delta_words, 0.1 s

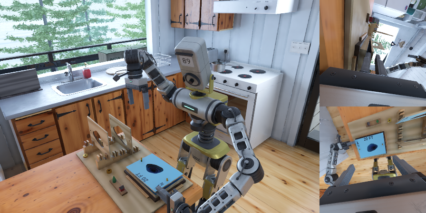R -107 410 923, 6 99 -12, -63 14 77, 110. L -24 740 734, -64 0 77, 0 -100 -1, 14. Base. Camera 802, -1 42 91, 100 3 0

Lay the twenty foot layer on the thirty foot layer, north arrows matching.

R right 0 L right 10 near 11 tipaway 0 close 1 B500500500
